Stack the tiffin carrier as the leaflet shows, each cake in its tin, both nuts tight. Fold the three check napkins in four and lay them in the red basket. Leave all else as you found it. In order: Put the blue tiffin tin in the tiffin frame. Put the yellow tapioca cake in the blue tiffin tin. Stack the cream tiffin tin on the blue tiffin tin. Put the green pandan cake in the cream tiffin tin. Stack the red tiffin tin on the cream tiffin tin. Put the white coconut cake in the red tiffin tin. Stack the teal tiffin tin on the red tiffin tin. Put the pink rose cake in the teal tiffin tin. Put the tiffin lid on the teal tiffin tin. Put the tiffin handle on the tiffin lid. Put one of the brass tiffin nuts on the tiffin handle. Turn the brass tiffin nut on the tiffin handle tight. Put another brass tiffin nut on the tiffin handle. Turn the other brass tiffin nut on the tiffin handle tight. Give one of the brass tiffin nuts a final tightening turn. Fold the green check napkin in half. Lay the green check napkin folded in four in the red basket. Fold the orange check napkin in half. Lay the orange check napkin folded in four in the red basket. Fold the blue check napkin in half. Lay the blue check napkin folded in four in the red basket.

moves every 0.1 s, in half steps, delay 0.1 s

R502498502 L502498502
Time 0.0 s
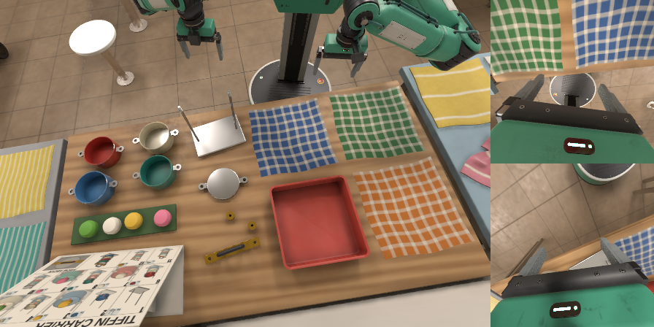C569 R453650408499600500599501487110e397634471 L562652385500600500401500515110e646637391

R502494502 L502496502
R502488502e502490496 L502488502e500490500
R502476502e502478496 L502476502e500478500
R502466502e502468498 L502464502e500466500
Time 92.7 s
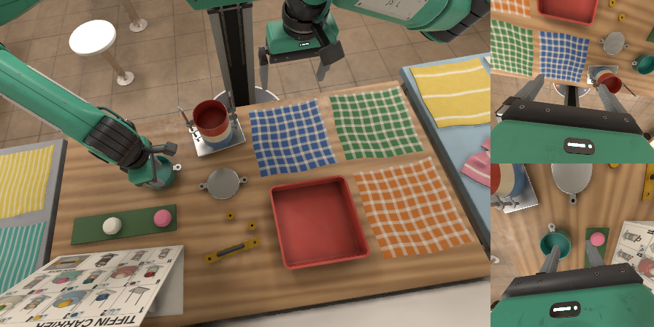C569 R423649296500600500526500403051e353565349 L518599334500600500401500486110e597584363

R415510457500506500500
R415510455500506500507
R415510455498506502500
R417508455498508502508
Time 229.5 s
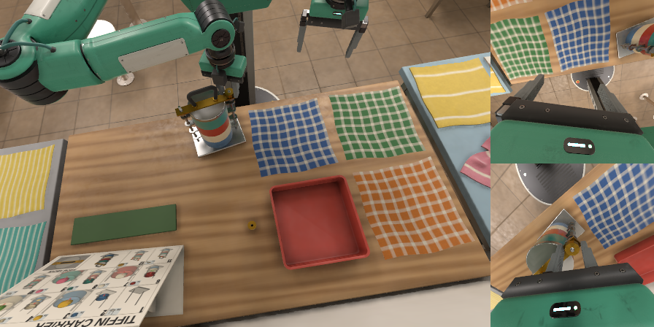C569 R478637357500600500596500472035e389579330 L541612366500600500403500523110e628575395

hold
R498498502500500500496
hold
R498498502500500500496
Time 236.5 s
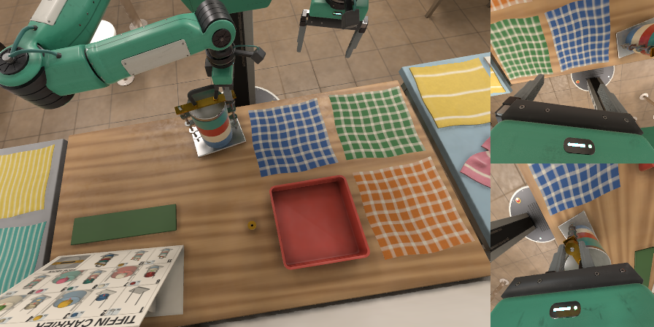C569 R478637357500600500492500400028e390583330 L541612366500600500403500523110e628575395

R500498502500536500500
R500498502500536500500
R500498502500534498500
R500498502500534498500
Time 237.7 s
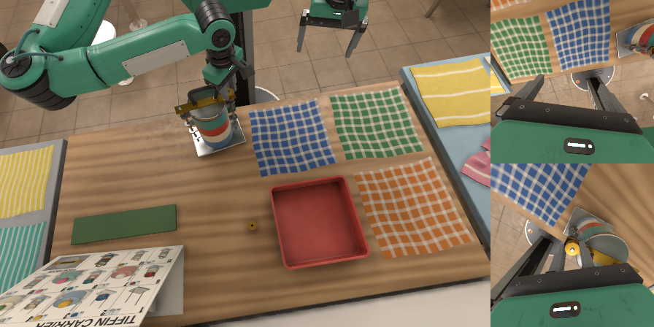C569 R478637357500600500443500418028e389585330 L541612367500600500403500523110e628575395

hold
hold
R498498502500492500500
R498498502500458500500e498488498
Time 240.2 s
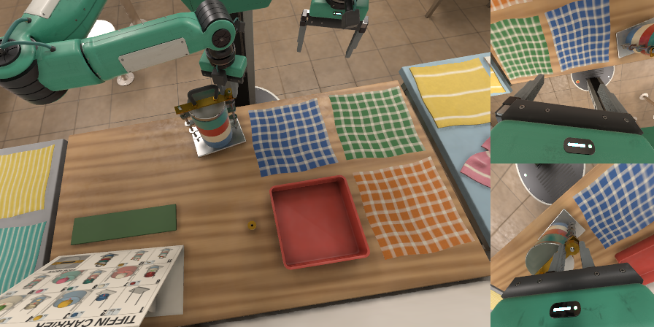C569 R478637357500600500595500469027e390579330 L541612367500600500403500523110e628575395

R498498502500580500500
R498498502500600500500
R498498502500604500500
R498498502500604500500e502506502
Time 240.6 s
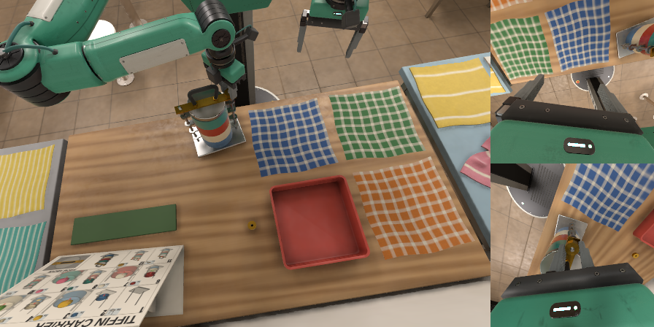C569 R478637357500600500557500418027e389581330 L541612366500600500403500523110e628575395

R498498502500600500500
R498498502500578500500
R498498502500484500500
hold
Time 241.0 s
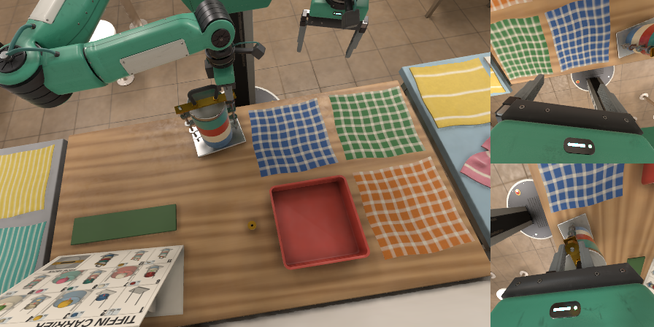C569 R478637357500600500530500404027e389582330 L541612366500600500403500523110e628575395

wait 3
R498498502500500500496
hold
R498498502500496500500
R498498502500472500500
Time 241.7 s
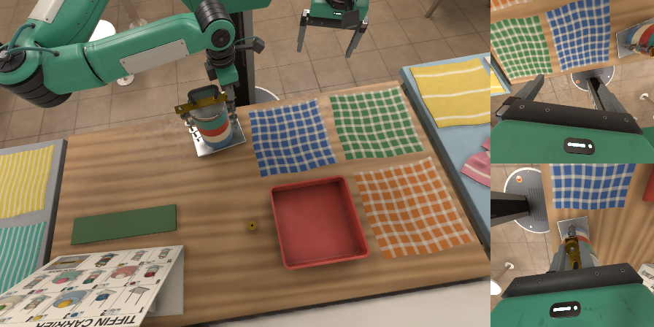C569 R478637357500600500532500405026e389582330 L541612367500600500403500523110e628575395

R498498502500446500500
R498498502500426500500
R498498502498418500500
R498498502498416498500e500486500
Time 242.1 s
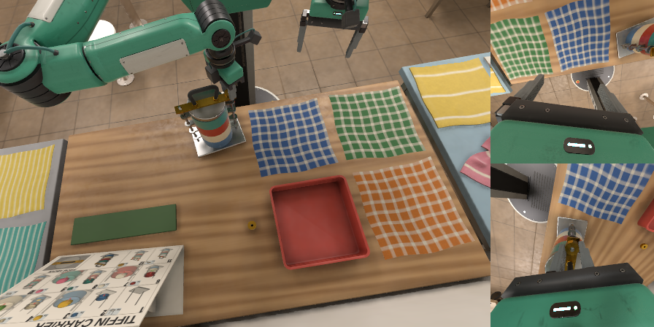C569 R478637357500600500572500430026e389581330 L541612367500600500403500523110e628575395

R498498502500422498500
R498498502500438500500
R498498502500458500500
R498498502500478500500
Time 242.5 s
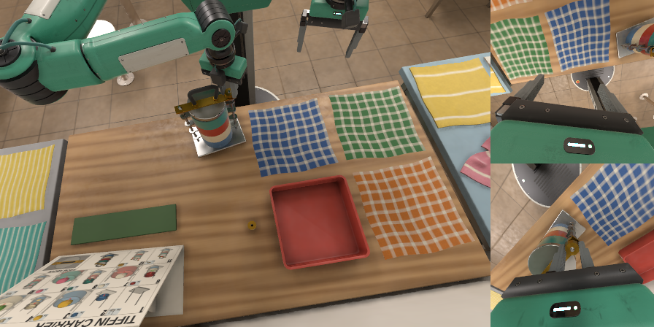C569 R478637357500600500595500468026e389579330 L541612367500600500403500523110e628575395

hold
hold
R498498502500500500514
R498498502500500500509
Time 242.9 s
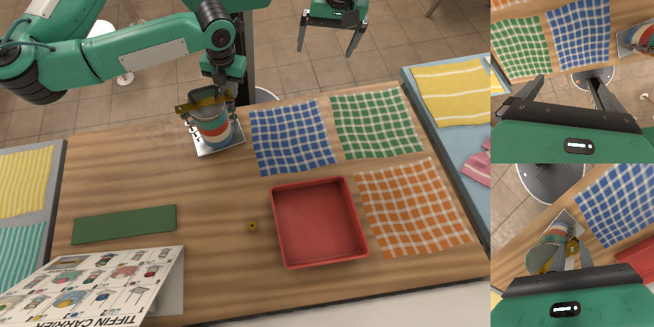C569 R478637357500600500596500472033e389579330 L541612367500600500403500523110e628575395

hold
hold
R498500502500508500500
R498500502500542500500
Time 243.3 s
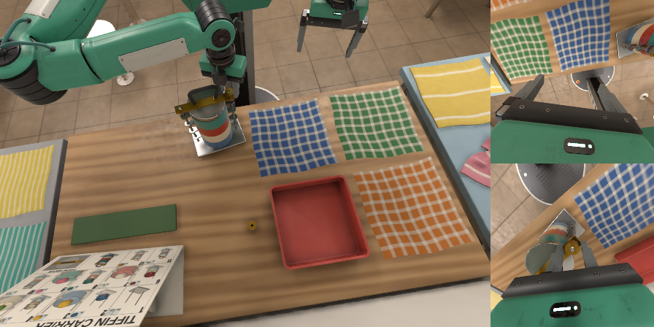C569 R478637357500600500595500470035e389579330 L541612367500600500403500523110e628575395

R498500502500580500500
R498498502500600500500
R500498502500606500500
R500498502500606500500e498504500
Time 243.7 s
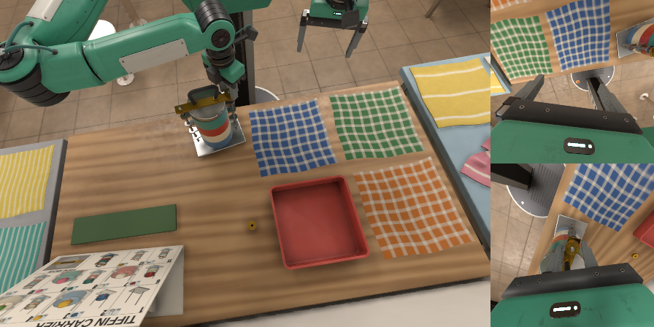C569 R478637357500600500558500419035e389581330 L541612367500600500403500523110e628575395

R498500502500606500500
R498498502500606500500
R498500502500604500500
R498498502500606500500
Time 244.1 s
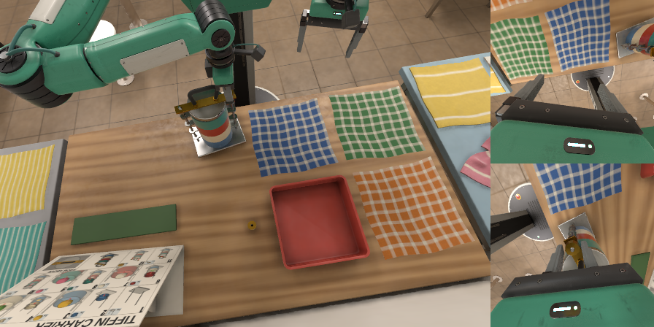C569 R478637357501600500486500401035e389583330 L541612367500600500403500523110e628575395

R498498502500598500500
R498498502500564500500
R498500502500524500500
hold
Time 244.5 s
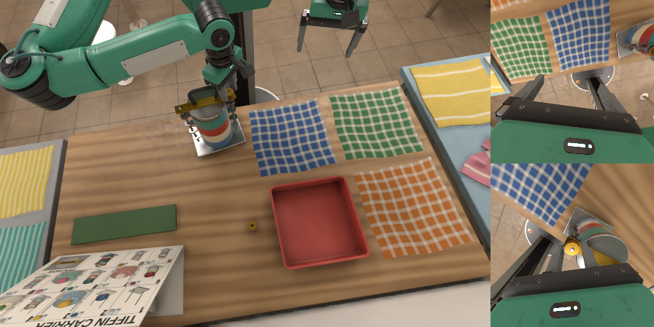C569 R478637357501600500443500418035e389585330 L541612367500600500403500523110e628575395

hold
R498498502500500500496
hold
R498498502500500500496
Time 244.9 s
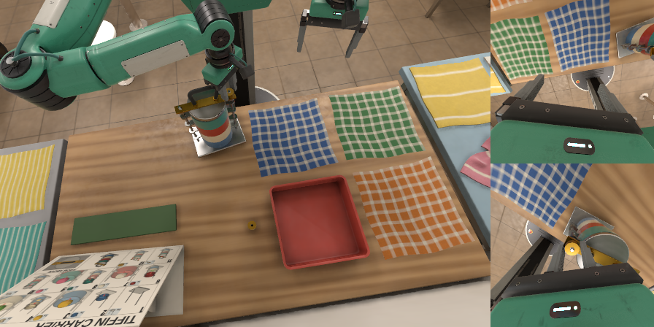C569 R477637357501600500443500418031e389585330 L541612367500600500403500523110e628575395

hold
R498498502500500500496
hold
R498498502500492500496
R498498502500458500500
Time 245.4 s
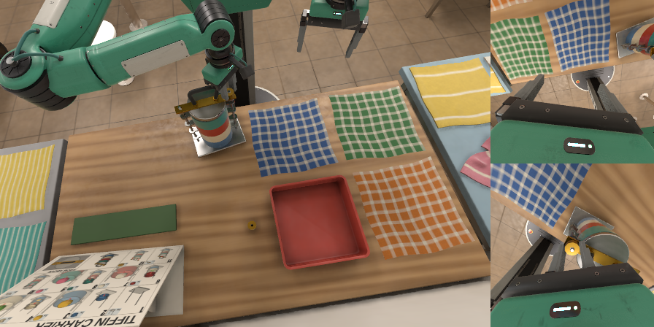C569 R478637357501600500444500417028e389585330 L541612367500600500403500523110e628575395

R498498502500420500500e500484498
R498498502498400500500
R500498502498396500500
R500498502500394500500 L498498502
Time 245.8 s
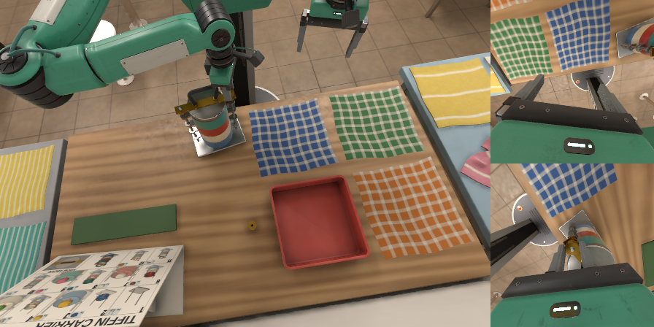C569 R477637357500600500504500400028e389582330 L541612366500600500403500523110e628575395

R500498502500392498500
R500498502500394498500
R498498502500394498500e496484500
R498498502498394500500
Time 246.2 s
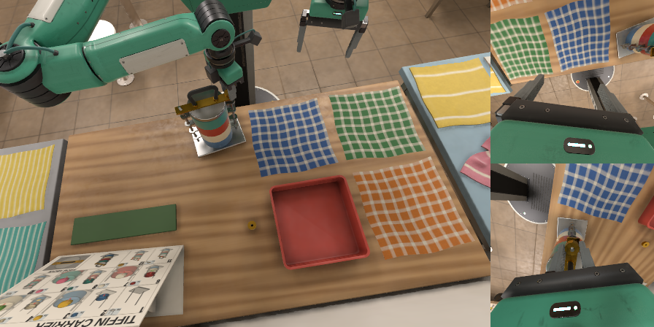C569 R478637357500600500572500430028e389580330 L541612366500600500403500523110e628575395

R498498502498402500500
R498498502500438500500
R498498502500476500500
hold
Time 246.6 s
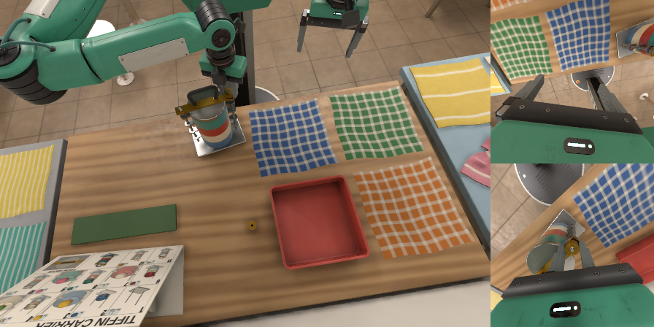C569 R478637357500600500596500470028e389578330 L541612366500600500403500523110e628575395

hold
R498498502500500500515
R498498502500500500507
hold
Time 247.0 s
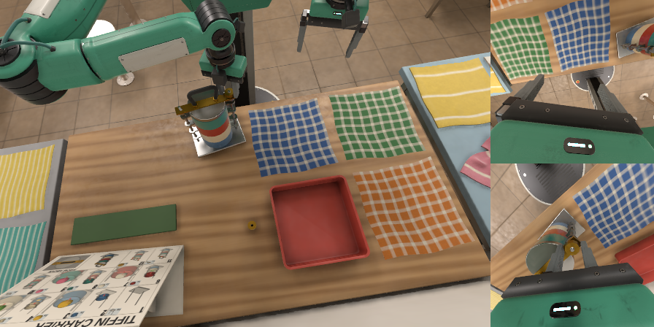C569 R478637357500600500596500471035e390578330 L541612366500600500403500523110e628575395

hold
R498500502500522500500
R498500502500562500500
R498498502500592500500
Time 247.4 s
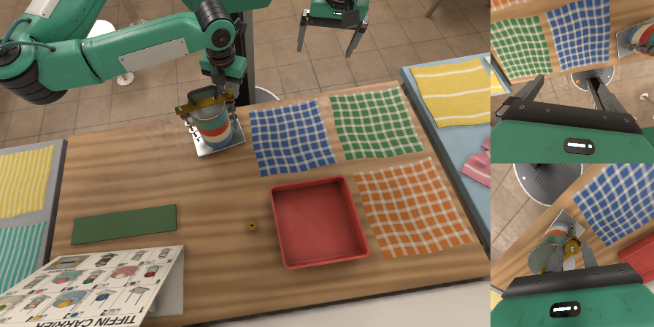C569 R477637357500600500584500445035e389579330 L541612366500600500403500523110e628575395

R500498502500602500500
R500498502500606500500
R498500502500604500500e500510502
R498500502500604500500
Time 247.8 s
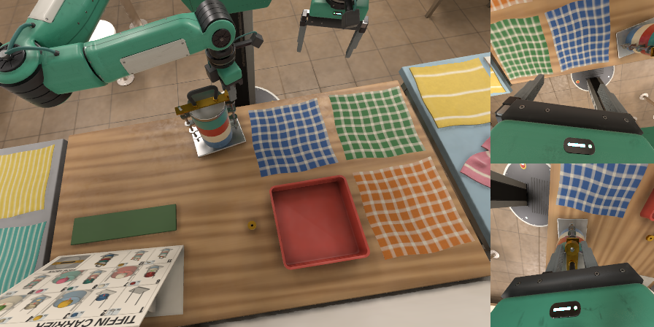C569 R478637357500600500533500405035e389582330 L541612366500600500403500523110e628575395

R498498502500604500500
R498498502500604500500e500510502
R498498502500606500500
R498500502500582500500
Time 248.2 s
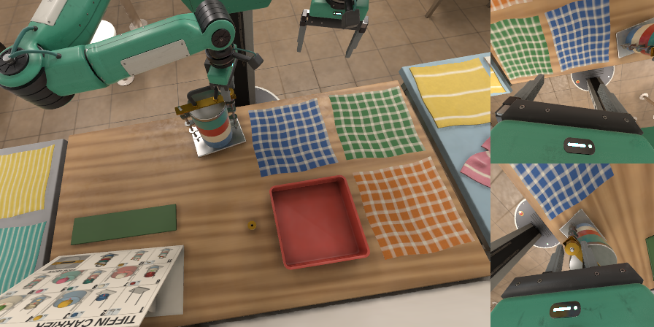C569 R478637357500600500459500409035e389584330 L541612366500600500403500523110e628575395

R498500502500540500500
R498498502500510500500
hold
hold
R498498502500500500496
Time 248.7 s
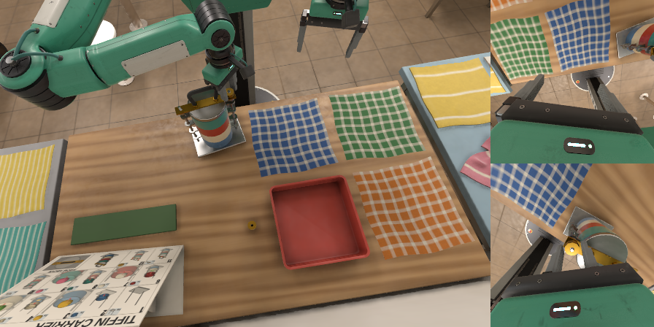C569 R478637357500600500443500418035e389585330 L541612366500600500403500523110e628575395

hold
hold
R500500502500500500496
hold
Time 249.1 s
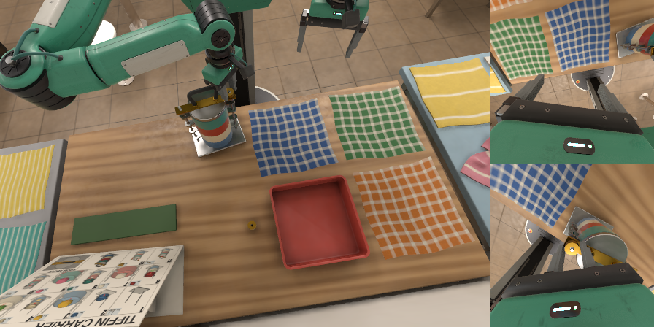C569 R478637357500600500443500418028e389585330 L541612367500600500403500523110e628575395

R498500502500500500496
hold
R498500502500500500496
R498500502500478500500
R498500502498438498500
R498500502498406498500e502486500
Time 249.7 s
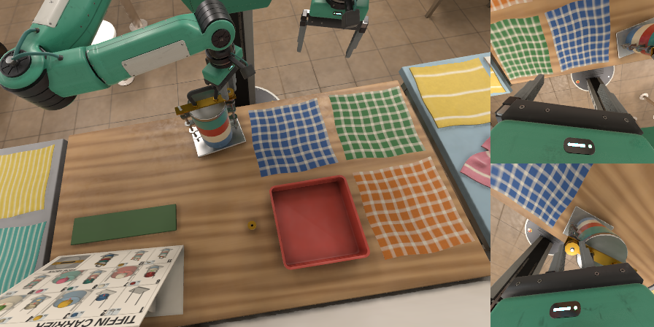C569 R478637357500600500452500412028e389584330 L541612366500600500403500523110e628575395

R498500502500396500500
R498500502500396500500
R498500502500396500500
R498500502500394498500
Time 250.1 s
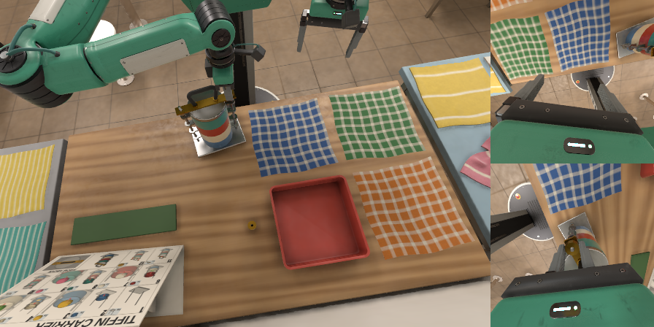C569 R478637357500600500524500403028e389581330 L541612366500600500403500523110e628575395

R498500502498394498500
R498500502498394498500e500488500
R498500502498396500500
R498500502500418500500
